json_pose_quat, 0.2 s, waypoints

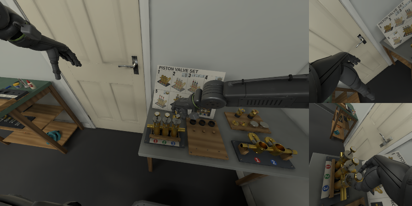R 474 -43 177, 0 0 -100, 63 78 0, 17, tips 13 18 104, 13 59 105, 6 37 62, -8 34 55, -18 33 50. L 446 369 386, 0 0 -100, -100 0 0, 81, tips 13 10 103, 18 -89 104, 3 -90 105, -11 -90 102, -24 -88 86. Base. Camera 135 14 563, 72 11 -68, 15 -99 0
{"right": {"position": [0.474, -0.043, 0.177], "rotation": [0.002, 0.334, 0.943, 0.000], "gripper": 0.017, "thumb": [0.013, 0.018, 0.104], "index": [0.013, 0.059, 0.105], "middle": [0.006, 0.037, 0.062], "ring": [-0.008, 0.034, 0.055], "little": [-0.018, 0.033, 0.050]}, "left": {"position": [0.446, 0.369, 0.386], "rotation": [0.001, 0.707, -0.707, 0.000], "gripper": 0.081, "thumb": [0.013, 0.010, 0.103], "index": [0.018, -0.089, 0.104], "middle": [0.003, -0.090, 0.105], "ring": [-0.011, -0.090, 0.102], "little": [-0.024, -0.088, 0.086]}, "base": [0.000, 0.000, 0.000]}

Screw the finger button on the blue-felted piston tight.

{"right": {"rotation": [-0.001, 0.339, 0.941, -0.002], "gripper": 0.009, "thumb": [0.013, 0.024, 0.104], "index": [0.013, 0.053, 0.105], "middle": [0.006, 0.036, 0.062]}, "left": {"position": [0.446, 0.368, 0.385]}}
